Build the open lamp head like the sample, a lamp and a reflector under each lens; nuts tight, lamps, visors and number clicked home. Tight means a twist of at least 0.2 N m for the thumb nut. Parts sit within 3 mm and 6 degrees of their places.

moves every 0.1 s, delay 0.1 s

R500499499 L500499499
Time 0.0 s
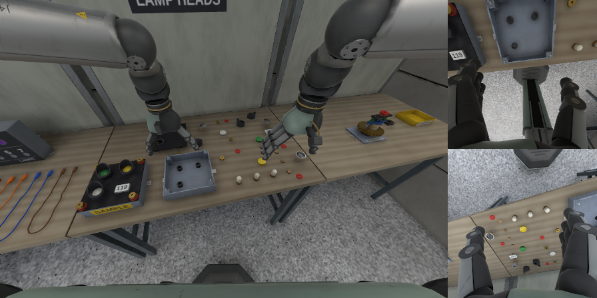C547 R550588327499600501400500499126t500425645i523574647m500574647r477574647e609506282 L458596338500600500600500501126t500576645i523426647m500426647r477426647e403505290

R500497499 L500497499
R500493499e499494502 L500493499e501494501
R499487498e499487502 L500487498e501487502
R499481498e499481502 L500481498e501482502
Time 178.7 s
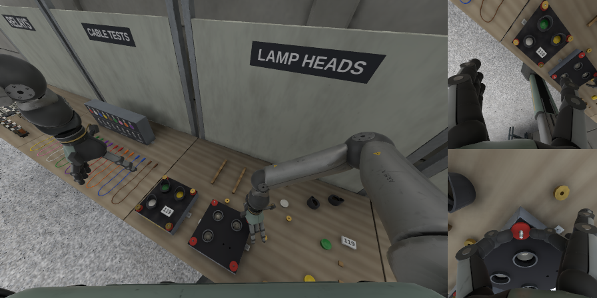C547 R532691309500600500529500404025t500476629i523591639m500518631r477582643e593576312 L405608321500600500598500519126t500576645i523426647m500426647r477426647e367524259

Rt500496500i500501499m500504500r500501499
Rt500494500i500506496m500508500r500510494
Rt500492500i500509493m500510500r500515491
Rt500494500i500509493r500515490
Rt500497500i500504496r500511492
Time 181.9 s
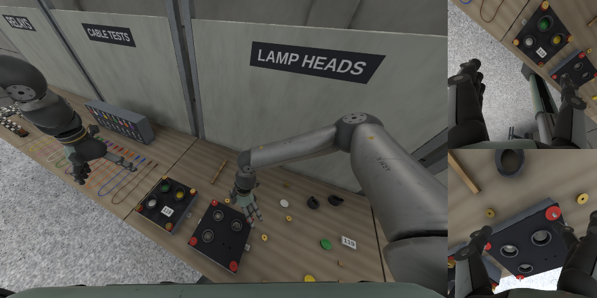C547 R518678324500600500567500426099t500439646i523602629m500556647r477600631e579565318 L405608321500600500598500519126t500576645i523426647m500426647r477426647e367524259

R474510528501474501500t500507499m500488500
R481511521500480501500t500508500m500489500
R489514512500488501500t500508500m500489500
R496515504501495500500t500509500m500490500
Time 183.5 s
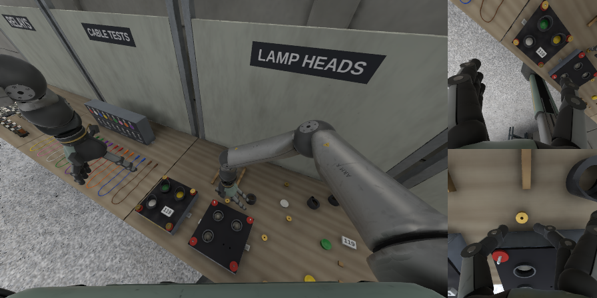C547 R506692339500600500590500456039t500468645i523603629m500525646r477601631e560573319 L405608321500600500598500519126t500576645i523426647m500426647r477426647e367524259

R501516500500503501500t500505500
R501516499t500503499i500499501m500495499r500501499e500519496
R501513499t500501500i500499500m500500501e500518496
R501509499t500502500m500498500
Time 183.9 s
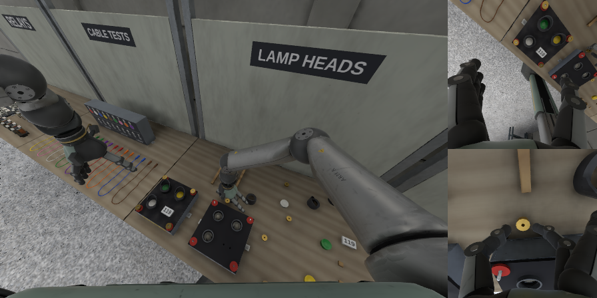C547 R506698339499600500588500453033t500473645i523603629m500524646r477601631e560578318 L405608321500600500598500519126t500576645i523426647m500426647r477426647e367524259

R501504499i500501499m500502501r500502498
Rt500501500
Rr500503497
Rm500501500
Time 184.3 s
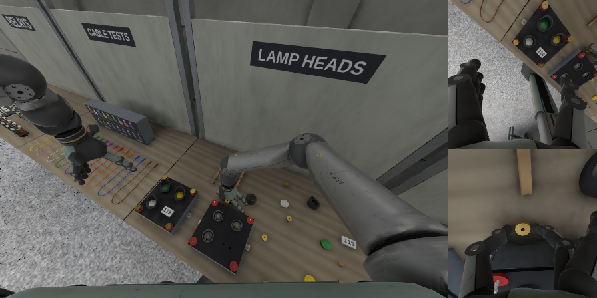C547 R506701339499600500588501453032t500474645i523603629m500524647r477600631e559581317 L405608321500600500598500519126t500576645i523426647m500426647r477426647e367524259

hold
Rt500503501m500496500r500502498
Rt500504500m500494500
Rt500505500
Rt500505500m500494500
Rt500505500m500494500
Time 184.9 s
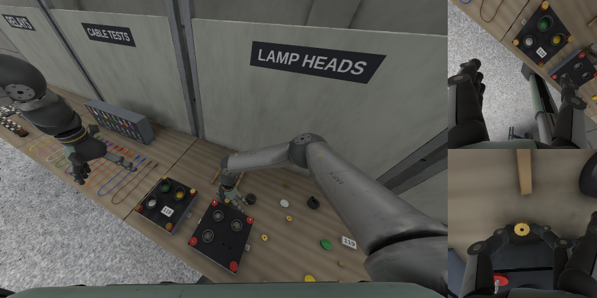C547 R506701339499600500588501453024t500478645i523603629m500519647r477600632e559581317 L405608321500600500598500519126t500576645i523426647m500426647r477426647e367524259

Rt500502499i500499501m500495498
Rt500507497i500495504m500488495r500500499
Rt500512495i500494505m500481491r500497502
R501496499t500513495i500494505m500481492r500494504
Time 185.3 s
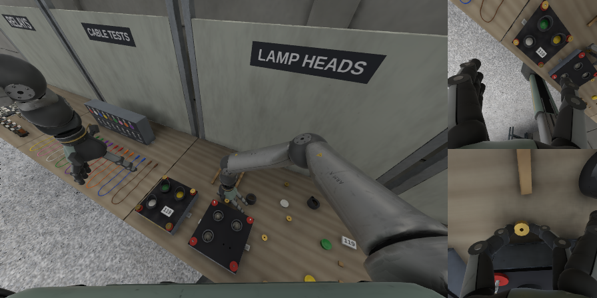C547 R506701339499600500588501453021t500479645i523600631m500517647r477598633e559581317 L405608321500600500598500519126t500576645i523426647m500426647r477426647e367524259

R501490499t500513495i500494505m500481492r500495504
R501480499i500494505r500497502
R501466499i500493505r500499501
R502460492500494500500i500493504
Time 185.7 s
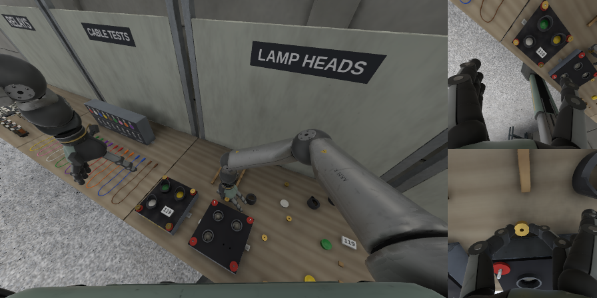C547 R506692339499600500588501453020t500479644i523593637m500517646r477590639e562575318 L405608321500600500598500519126t500576645i523426647m500426647r477426647e367524259

R503460482500485500500i500494504r500498501
R505470469500474499500i500493504r500499501
R506482456500463500500i500493504r500499501
R507490448500456500500i500495502r500498501
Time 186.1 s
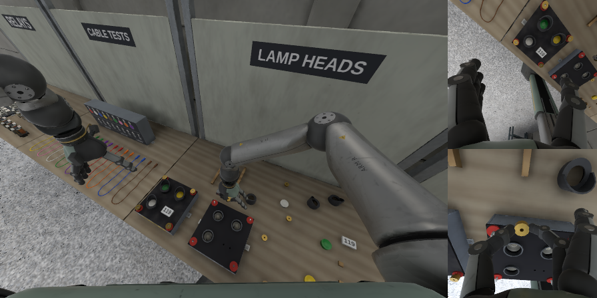C547 R507679327499600501599501489020t500479644i523584642m500517646r477589640e567564320 L405608321500600500598500519126t500576645i523426647m500426647r477426647e367524259

R507492447500454500500i500496502r500499500
R507492446499453500500i500497501
R507492447499453500500i500496502
R506493447500454500500e482489501
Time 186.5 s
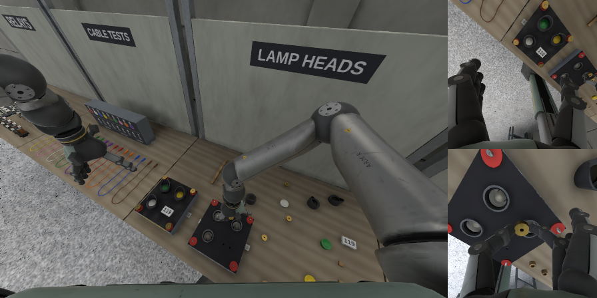C547 R509676304499600500583500556020t500479644i523580644m500517646r477583643e565558320 L405608321500600500598500519126t500576645i523426647m500426647r477426647e367524259

R507493447500454500500
R507492447499454500500
R506492447499454500500
R506495451500457500500
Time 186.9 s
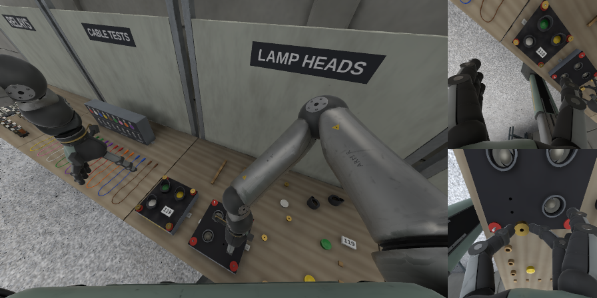C547 R511674284499600500536500593020t500479644i523578645m500517646r477583644e558556320 L405608321500600500598500519126t500576645i523426647m500426647r477426647e367524260

R506501456500462500500
R505509469500474500500
R502518486499489500500
R502519496499497500500
